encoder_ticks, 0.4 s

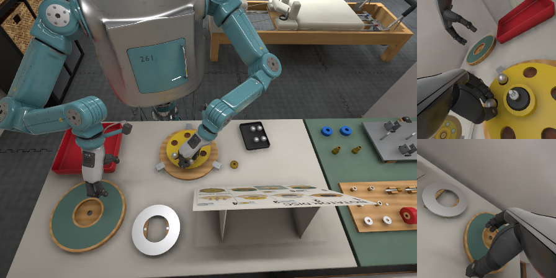R joints 44 45 -40 124 35 -112 82, 439 -264 134, -14 10 -98, 80 -57 -18, 86, tips 15 -4 124, 21 98 125, 4 98 125. L joints 59 25 -71 98 63 -58 -11, 437 -8 57, 1 0 -100, -25 97 0, 18, tips 15 -31 124, 24 -63 125, 6 -64 125. Torso joints 347. Base. Camera 789 -115 736, -50 25 -83, 40 92 3
2551,2564,1588,3455,2452,770,2977,86,15,-4,124,21,98,125,4,98,125,2714,2330,1236,3161,2770,1384,1924,18,15,-31,124,24,-63,125,6,-64,125,347,0,0,2048

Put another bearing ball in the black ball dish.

2551,2564,1587,3454,2451,771,2977,86,15,-4,124,21,98,125,4,97,125,2620,2378,1275,3328,2425,1263,2426,3,16,-39,122,23,-58,124,6,-60,124,347,0,0,2048
